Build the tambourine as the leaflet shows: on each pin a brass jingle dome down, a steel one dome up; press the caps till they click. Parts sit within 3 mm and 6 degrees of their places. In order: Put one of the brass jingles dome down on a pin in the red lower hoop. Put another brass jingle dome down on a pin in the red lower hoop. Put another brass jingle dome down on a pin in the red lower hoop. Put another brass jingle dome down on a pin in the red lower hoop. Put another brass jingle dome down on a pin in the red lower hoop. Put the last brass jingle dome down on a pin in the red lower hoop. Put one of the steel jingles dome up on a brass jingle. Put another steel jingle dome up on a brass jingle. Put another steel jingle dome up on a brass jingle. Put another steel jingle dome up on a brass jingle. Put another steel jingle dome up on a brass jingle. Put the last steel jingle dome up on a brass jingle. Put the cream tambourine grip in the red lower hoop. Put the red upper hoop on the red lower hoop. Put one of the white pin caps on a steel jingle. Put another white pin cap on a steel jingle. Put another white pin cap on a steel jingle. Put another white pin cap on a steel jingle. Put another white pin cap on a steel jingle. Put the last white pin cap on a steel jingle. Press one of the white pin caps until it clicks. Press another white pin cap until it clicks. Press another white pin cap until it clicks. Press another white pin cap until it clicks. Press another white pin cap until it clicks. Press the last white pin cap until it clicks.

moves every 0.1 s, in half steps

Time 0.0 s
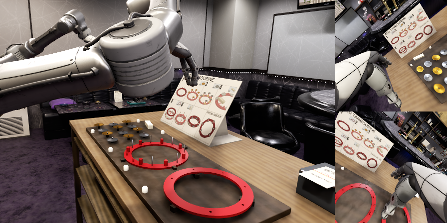C514 R505523445500600500589500545104t509490633i525612635m507613635r489613631e488502351 L418520555500600500411500455104t509510633i525388635m507387635r489387631e319514550

R498498497 L498498497
Li499500500m500502500
Li497500500m499521498r499511501
Li494500500m498547484r499545493
Li493500500m500559458r500564468
Lm501543454r501555443
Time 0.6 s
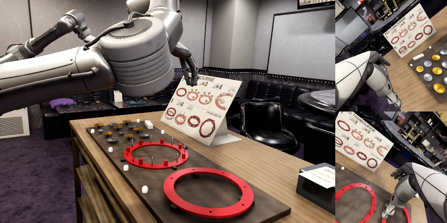C514 R505523445500600500589500545104t509490633i525612635m507613635r489613631e488502351 L418520555500600500411500455078t509510633i518387634m505444607r487443613e318514550

Li497500500m502519466r502526449
hold
Lm500501493
Lt501498501i500503501m500500495r500500497
R503502488 L501494492t501494501i500507501
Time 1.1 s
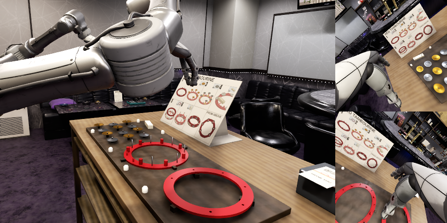C514 R505523445500600500589500545104t509490633i525612635m507613635r489613631e488502351 L418520555500600500411500455072t509509633i516389635m506453581r489457572e318514550

R507508473500498500500 L507490485t502491501i500510501
R516516447500496500500 L521490465500502500500t502490500i500510500
R523524422500494500500 L537492442499506498500t501493500i500510500
R528528406500494500500 L549496421499508498500i500510497
R529532400501494502500 L556498410497508500500t501498498i500511493
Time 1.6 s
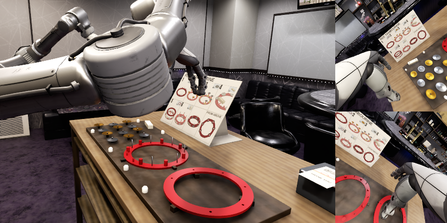C514 R510529428500600500587500549104t509490633i525612635m507613635r489613631e487506336 L427519542500600499409500458052t511498634i517407634m506453581r489457571e329516553

R529532400501492502500 L561498407497510500500t501494499i500510490
R530534397500492500500 L561498407497510500500t502491496i500510491
R530532397500492500500 L560498405496512498500t502490493i500504495
R530532397500494500500 L560498405496512498500t502490491i500504498
R530532397500494500500 L560498405496512498500t502490492e585488488
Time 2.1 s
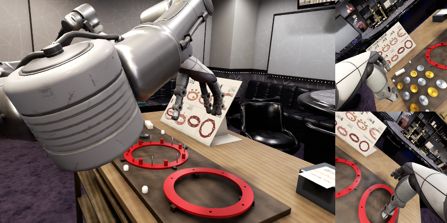C514 R518538402500600500584500555104t509490633i525612635m507613635r489613631e479512309 L443519518500600496406499467032t514484626i517419624m506453581r489457571e354518553

R530534397500492500500 L559498408496512498500t500494500i500504499m500500499e583482482
R527530404 L556500413496512498500t500488500i502513496m500500497r500499498e582494480
R526528412500494500500 L552504421494512499500t500502499i500499500m500499500r500499500e578502478
R520522432 L544522434494512499500t500501496m500500501r500500501e563518482
R513514453500496500500 L535550445495510496500t499504499i499494502
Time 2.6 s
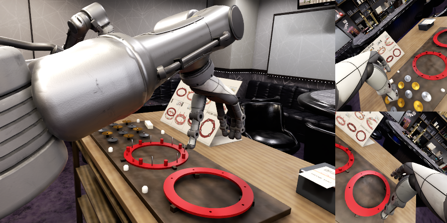C514 R525545381500600500581500559104t509490633i525612635m506613635r489613631e466514290 L456520498500600493403498477026t515479623i517422623m507453580r489456571e374516548

R507506475 L527576459495510496500t500500499i500498501
L519594472496512498500
L513606481496512498500i500499500
R496498501 L507610485496512498500
L505610489496512498500e486596498
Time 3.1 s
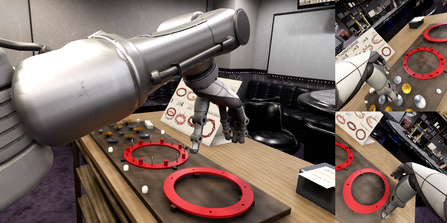C514 R526546378500600500580500560104t509490633i525612635m507613635r489613631e464514288 L462548490500599490401499488027t515479622i517420624m507453580r489457572e377533547

L503610493496510498500e481598494
L501610494496510498500
L500606497496510498500
L499594498
L497574500499504498500
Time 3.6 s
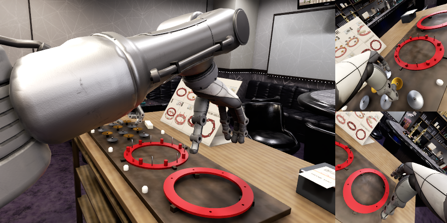C514 R526546378500600500580500560104t509490633i525612635m507613635r489613631e464513288 L463575489500599487400500495027t515479622i517419624m507453580r489457572e371554545

L497550500
L497530500499502498500
L497516500
hold
hold
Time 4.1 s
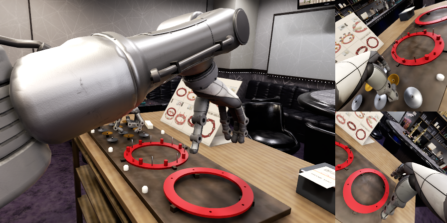C514 R526546378500600500580500560104t509490633i525612635m507613635r489613631e464513288 L462581488501599486400500497027t515479622i517419624m507453580r489457572e368559545

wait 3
R496496501 L497496502
hold
R496496501
hold
hold
L497510502
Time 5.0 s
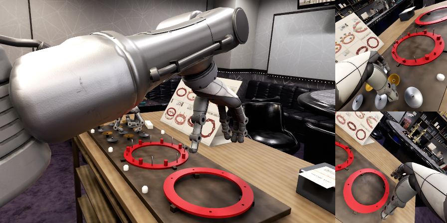C514 R525546378500600500580500560104t509490633i525612635m507613635r489613631e464513288 L462580489501599486400500497027t515479622i517419624m507453580r489457572e368559545

L496520505
L498520504
L498512501
L497506500
hold
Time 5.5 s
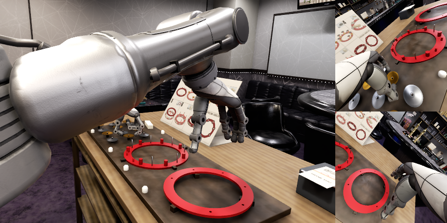C514 R525546378500600500580500560104t509490633i525612635m507613635r489613631e464513288 L462584489501599486400500497027t515479622i517419624m507453580r489457572e366561544

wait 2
L498498501t500497500i500504500
L500500503t501493500i501507500
Lt502490500i501510500
Lt501495500i501505500
Lt500499499i500502499m500500499r500500499
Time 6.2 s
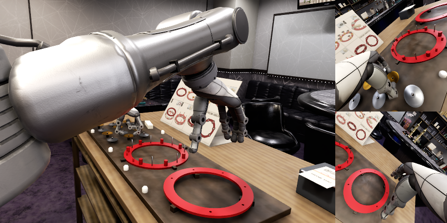C514 R525546378500600500580500560104t509490633i525612635m507613635r489613631e464513288 L462584490501599486400500497019t516474623i517426624m507453580r489457572e366561544

Lt501494498i501507497m500500497r500500497
Lt501493498m500500496
Lt501492499r500500497
Lt501492499m500500497r500500497
Lt501493499m500500497r500500497
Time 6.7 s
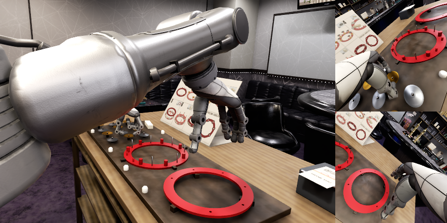C514 R525546378500600500580500560104t509490633i525612635m507613635r489613631e464513288 L462584490501599486400500497018t516474622i517426623m507453576r489457568e366561544

L497500500
L497498500m500500497r500499497
L497494500
L497488500m500500497r500499497
L497482500t501494499i501506499m500500497r500499497
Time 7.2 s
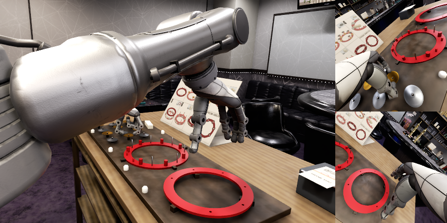C514 R525546378500600500580500560104t509490633i525612635m507613635r489613631e464513288 L462583489501599486400500497018t516474622i517426623m507453572r489456563e367561544

L499472496500498500500t500496499i500504499m500499498r500499498
L503462488500494500500m500499500r500499501
L514458465500486500500m500500502r500500502
L526464440500478500500m500500503r500500503
L537476414500470500500
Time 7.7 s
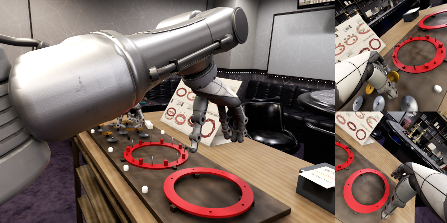C514 R525546378500600500580500560104t509490633i525612635m507613635r489613631e464513288 L465576485502599486401500490018t516474623i517426624m507452571r489455563e377558542

L542488404500464500500
L542494401500462500500t501495499i501505499
L540498405500462500500t501494498i501506498m500500499r500500499e612496417
L538498406502462499500m500500498r500500498e604464425
L538498406502462499500t501493499i501507498m500500497r500499497e599432432
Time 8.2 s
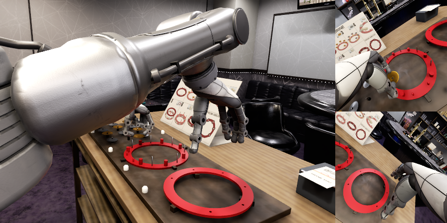C514 R525546378500600500580500560104t509490633i525612635m507613635r489613631e464513288 L477574458506599487411500455018t516474622i517426624m507452572r489455564e406557523

L539496403500464500500t501493499m500500497e596412424
L540498402500464500500t501493499m500499497r500499498e590408413
L539500408500468500500t501493498e578408410
L535504415500474500500e561416414
L524510441499482498500e539434438
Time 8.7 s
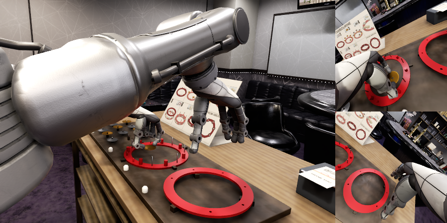C514 R526546377500600500580500560104t509490633i525612635m507613635r489613631e464513288 L488575434509599491428500431019t516474623i517426624m507451568r489453561e427534501

L513512466499490498500e520452463
L503508488499496498500e508476484
Le504496492
Lt501494499i501506498
Lt500496499i500505499m500501501r500501501
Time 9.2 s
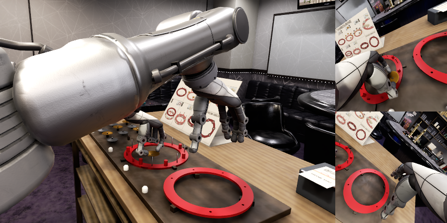C514 R525546378500600500580500560104t509490633i525612635m507613635r489613631e464513288 L490577429510599491432500427019t516474623i517426624m507451568r489453561e430528496

Li500504499m500501503r500501502
Lm500501504r500501503
L497498502
L496500505e501486502
L496502505e501482502
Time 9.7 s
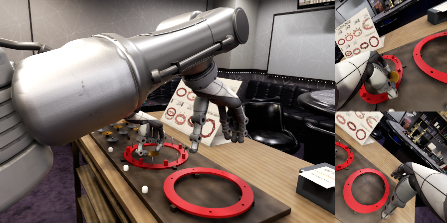C514 R525546378500600500580500560104t509490633i525612635m507613635r489613631e464514288 L490577429510599491431500427018t516474623i517426624m507452572r489455564e430527496

L497504502m500500501r500501501e500480500
L497508502e501488502
L497508502
L497508502
L498510501
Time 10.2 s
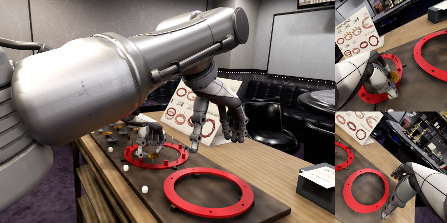C514 R525546378500600500580500560104t509490633i525612635m507613635r489613631e464514288 L490579430510599491431500427018t516474623i517426624m507452573r489456565e430525497

L498510501
L497508500
L497508500
L497508500
L498508501
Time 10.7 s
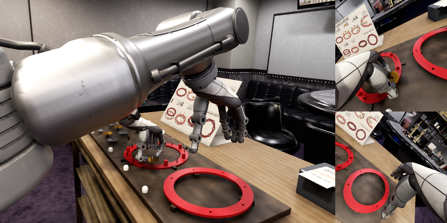C514 R525546378500600500580500560104t509490633i525612635m507613635r489613631e464514288 L490582429510599491431500427018t516474623i517426624m507452573r489456565e430527496

L497510502
L496510501
L497510500
L497508500
L498508501
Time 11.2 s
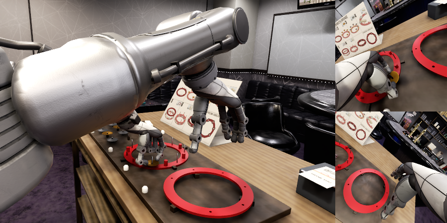C514 R525546378500600500580500560104t509490633i525612635m507613635r489613631e464514288 L490585429510599491431500427018t516474623i517426624m507452573r489456565e430529496

L497506500
hold
hold
L497498502
hold
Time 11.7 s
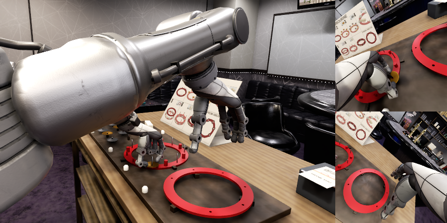C514 R525546378500600500580500560104t509490633i525612635m507613635r489613631e464514288 L490586430510599491431500427018t516474623i517426624m507452573r489456565e430529496

Lt500497499m500500501r500500501
Lt500500499i500499499m500500504r500500503
Lt499504499i499495499m500500506r500501506
Lt499505500i499494500m500500506
L497488500t499505500i499494500
L497472500
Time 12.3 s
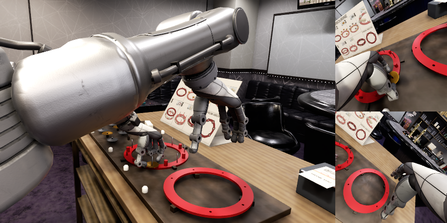C514 R525546378500600500580500560104t509490633i525612635m507613635r489613631e464514288 L490586430510599491431500427025t515478622i517421624m507453580r489457571e430529496

L495456506500502500500t500501500i500499500r500500501e500470507
L487448517500506500500
L471450535500512500500
L450464561500520500500
L437480580500526500500
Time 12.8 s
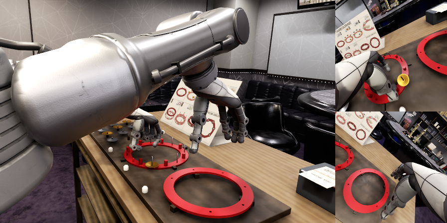C514 R525546377500600500580500560104t509490633i525612635m507613635r489613631e464513288 L485575436510599490425501433027t515479622i517420624m507453580r489457572e425522506

L429492590500530500500e418492616
L429498590498534501500e404494613
L428500591500536503500e390494611
L428500591501538502500
L429498593501538502500
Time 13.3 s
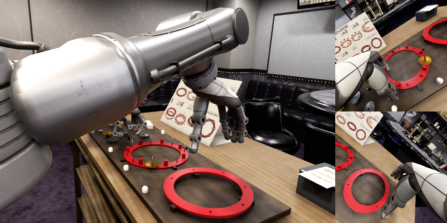C514 R525546378500600500580500560104t509490633i525612635m507613635r489613631e464514288 L467574459506599488409501459027t515479622i517420624m507453580r489457572e399520535

L429500590498538501500
L429500590498536501500
L429500593500534500500e347476554
L431500592500534500500
L433508585498530501500
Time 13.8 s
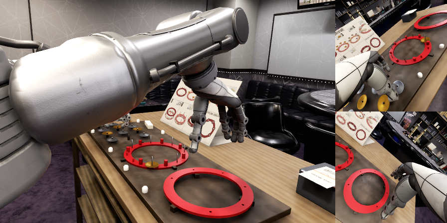C514 R525546378500600500580500560104t509490633i525612635m507613635r489613631e464514288 L449574482502599487400501490027t515479622i517420624m507453580r489457572e360516552

L440522578498526501500
L455534557500518503500
L475544533501512502500
L489540513500506500500
L498528504
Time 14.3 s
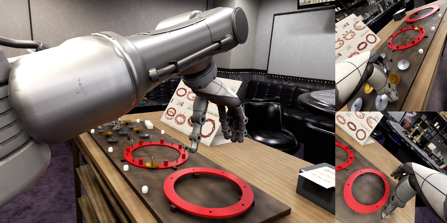C514 R525546378500600500580500560104t509490633i525612635m507613635r489613631e464514288 L439582495499599486400500506027t515479622i517420624m507453580r489457572e342516553

L497514500
hold
hold
hold
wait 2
L500500500t500497500i500504500
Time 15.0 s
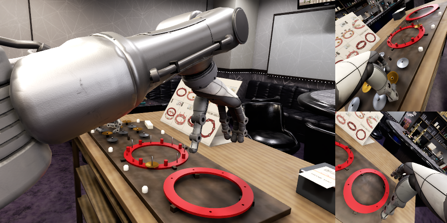C514 R525546378500600500580500560104t509490633i525612635m507613635r489613631e464514288 L439584495499599486400500506027t515479622i517420624m507453580r489457572e342518554

L501502502t501493500i501507500
Lt502490500i501507500
Lt501496500i501505500
Lt500499499i500502499
Lt500497499i501505498m500500498r500500497
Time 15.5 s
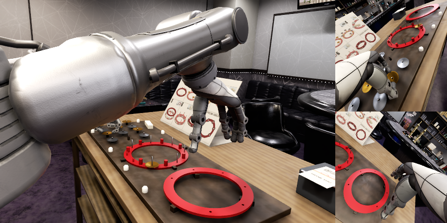C514 R525546378500600500580500560104t509490633i525612635m507613635r489613631e464514288 L439584495500599486400500506020t516474622i517425624m507453580r489457572e342518554

Lt500496499m500500496
Lt500495500i500505499r500500497
Lt500494499i500505499m500500497r500500497
Lt500494499m500500497r500500497
Li501506499m500500497r500500497
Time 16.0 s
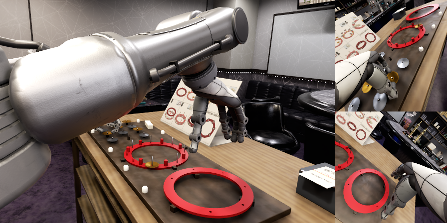C514 R525546378500600500580500560104t509490633i525612635m507613635r489613631e464514288 L440584495500599486400500506019t516474622i517427623m507452575r489457567e342518554

L498498501t500494499m500500497r500499497
L498496501m500500497r500499497
L497490500
L499482498t501493499i501506498m500500497r500499497
L500470497500504500500
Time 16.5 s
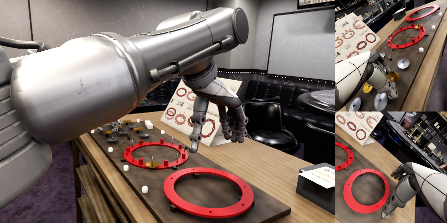C514 R525546378500600500580500560104t509490633i525612635m507613635r489613631e464514288 L440583495499599486400500505018t516474622i518427624m507452571r489456563e342517553

L507462493500506500500m500499497r500499498
L529458475500512500500e539472496
L550462457500516500500
L568474441500522500500
L580488433500526500500
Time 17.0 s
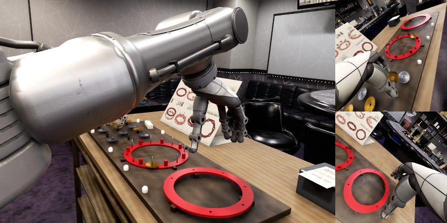C514 R525546378500600500580500560104t509490633i525612635m507613635r489613631e464514288 L449574487497599486402500518019t516474623i518427624m507451568r489454561e355512552

L583496428500530500500
L583496428500532500500
L583496428500532497500
L585498429500534497500e608502455
L583498430499534498500e605502447
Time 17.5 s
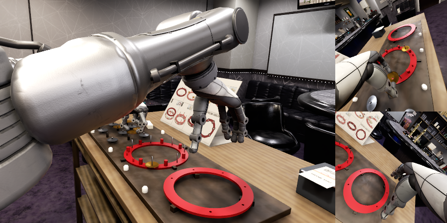C514 R525546378500600500580500560104t509490633i525612635m507613635r489613631e464513288 L469574470493599488409499542019t516474623i518427624m507451568r489454561e385513543

L583498430499534498500e603504438
L583498428500532497500e600508430
L583498428500532497500
L583498430500530497500
L581498432499528498500
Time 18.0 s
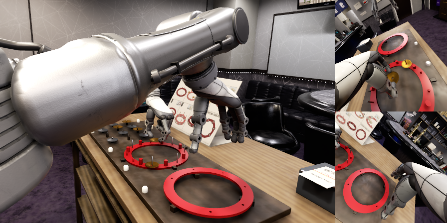C514 R525546377500600500580500560104t509490633i525612635m507613635r489613631e464514288 L494574449489599490428499570019t516474623i518427624m507451568r489454561e411515524

L576500435499522498500
L568506441500518497500
L550512459500512497500
L526514479500508497500
L508510494
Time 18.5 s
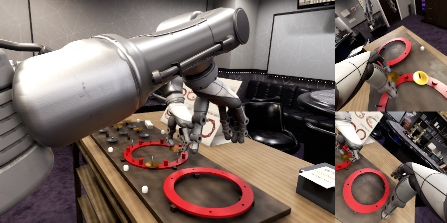C514 R526546377500600500580500560104t509490633i525612635m507613635r489613631e464514288 L509576436488599492440499580019t516474623i518427624m507451568r489454561e425522505

hold
hold
L498498501
hold
L500498500
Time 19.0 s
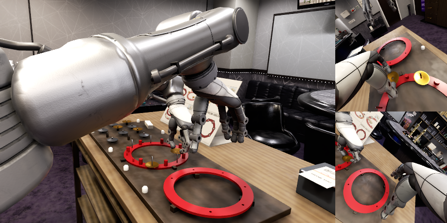C514 R525546378500600500580500560104t509490633i525612635m507613635r489613631e464514288 L510577436489599492440500580019t516474623i518427624m507451568r489454561e426523505

L501500502
L500504503e503500493
L497508502
L497508502
L497510500
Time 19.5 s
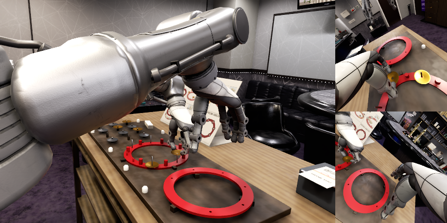C514 R525546378500600500580500560104t509490633i525612635m507613635r489613631e464513288 L510579436489599492440500580019t516474623i518427624m507451568r489454561e426523505

L497508500
L497508500
L497508502
L497510502
L496510501
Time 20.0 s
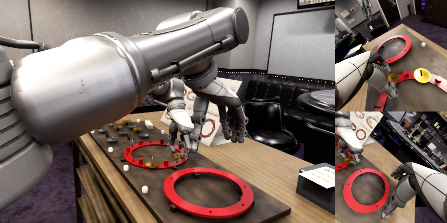C514 R525546378500600500580500560104t509490633i525612635m507613635r489613631e464513288 L510581437489599492440500580019t516474623i518427624m507451568r489454561e426525504

L497510500
L497508500
L497508500
L496508501
L496508501
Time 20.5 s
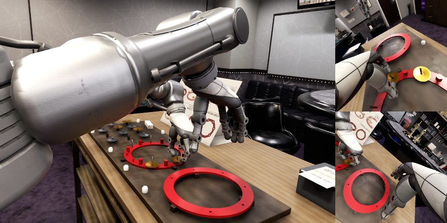C514 R525546378500600500580500560104t509490633i525612635m507613635r489613631e464513288 L510584436489599492440500580019t516474623i518427624m507451568r489454561e426526504

L498508501
L497508500
hold
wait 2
Lt501494498m500500501r500499500
Lt500498499i500501499m500501505r500501504
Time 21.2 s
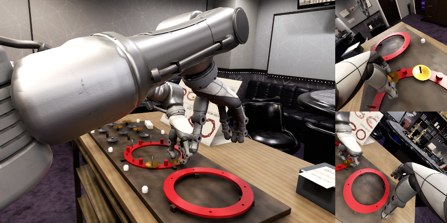C514 R525546378500600500580500560104t509490633i525612635m507613635r489613631e464513288 L510586436489599492440500580019t516474623i518427624m507451568r489454561e426527504

Lt499503499i499495499m500502508r500500507
L498496501t499505500i499493500m500500507r500500508
L498482501t499506500i499492500m500500507r500501506
L497468502i499496500m500500505r500502504
L491452509500496500500t500501500i500499500
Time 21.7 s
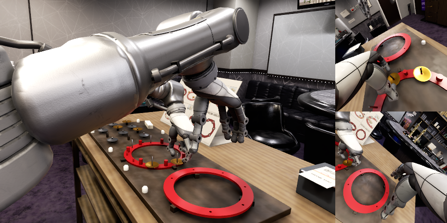C514 R525546378500600500580500560104t509490633i525612635m507613635r489613631e464513288 L511584436489599492440500580027t515479622i517419623m507453578r489455570e426526504

L485448521500492500500e485462521
L471454545500486500500i500501500e473464544
L459468569500482500500e452470567
L450480588500476500500
L446494593498472501500
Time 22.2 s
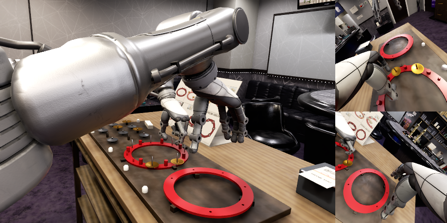C514 R525546378500600500580500560104t509490633i525612635m507613635r489613631e464514288 L503574450491599491429500571026t515479622i517420623m507453580r489457571e416517519

L446498593498470501500
L446500593500468500500
L446498593500468500500e423480560
L445498594500468503500
L446498593500468503500
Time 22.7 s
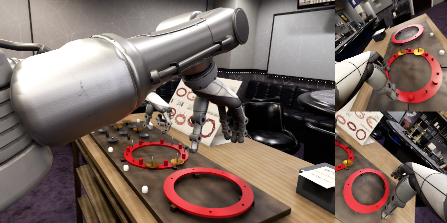C514 R525546378500600500580500560104t509490633i525612635m507613635r489613631e464514288 L490573474494599488412500548026t515479622i517420623m507453580r489457571e395512537

L446500593500466500500
L446500593500468500500
L446500593501470502500
L445502594501470502500e425494529
L447504590500472500500e424492525
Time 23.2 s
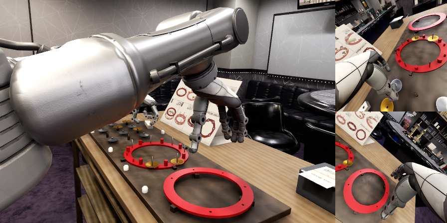C514 R525546378500600500580500560104t509490633i525612635m507613635r489613631e464514288 L476574498497599487402500520026t515479622i517420623m507453580r489457571e373511548

L454518580500478500500
L464532563500482500500
L478540538501488502500
L487542517501494502500
L495532504500498500500
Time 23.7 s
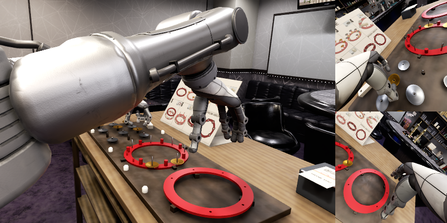C514 R525546378500600500580500560104t509490633i525612635m507613635r489613631e464514288 L469582512499599486400500506026t515479622i517420623m507453580r489457571e362514551

L498518501
L499506498
hold
hold
hold
L498498501t500497500i500503500
